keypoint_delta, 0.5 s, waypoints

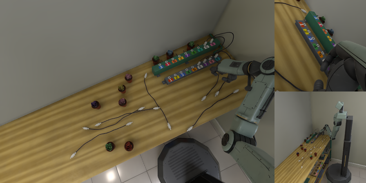R 402 739 368, 9 99 8, -75 1 66, 13, tips 22 34 129, 23 80 131, 8 52 89, -14 49 80. Base. Camera 840, -10 92 37, 99 11 0

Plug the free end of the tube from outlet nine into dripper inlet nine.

R564569486449495434440495438t500500500i500500499m500500500r500500500 B500500500
